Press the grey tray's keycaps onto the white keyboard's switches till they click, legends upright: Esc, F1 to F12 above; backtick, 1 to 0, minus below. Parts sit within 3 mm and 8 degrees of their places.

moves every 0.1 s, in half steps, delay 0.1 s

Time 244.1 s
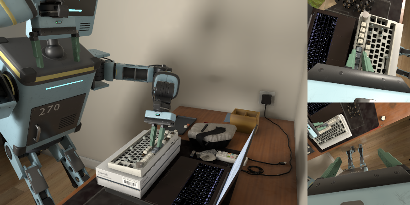C518 R430531434501600499439500421110e372513397 L497614459481587454412506547019e509568561

hold
L500500500499500498481
hold
hold
hold
hold
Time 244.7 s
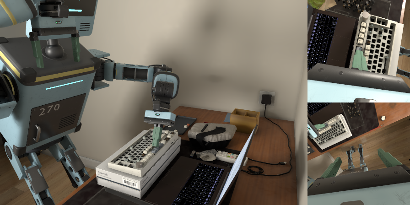C518 R430531434500600499439500421110e372513397 L497614458482587453412507547000e509568562

L500506500
L500514500
L501518497
L501518497
L501524496
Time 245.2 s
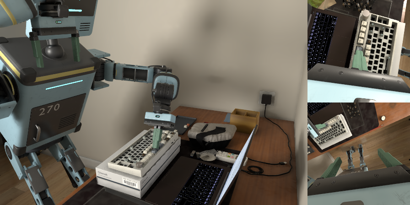C518 R430531434501600499439500421110e372513397 L497616458482586453412507547000e509569561

L501530496
hold
L501530496
hold
hold
L501504496
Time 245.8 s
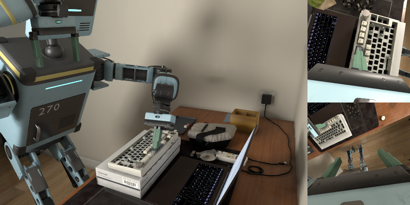C518 R429531435501600499439500421110e372513397 L497616458482586453412507547000e509569562

L499484496
L503470501
L505466515500498500500
L515472537503488501500
L527476561507476502523
